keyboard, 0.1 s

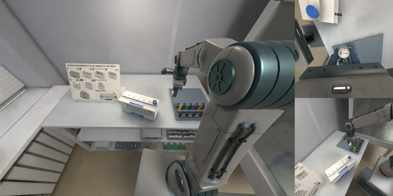R 176 446 455, 1 100 0, 17 0 98, 37. Base. Camera 641, 0 74 68, 100 0 0

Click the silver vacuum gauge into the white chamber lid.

> a26 r3 w2 e1 x37
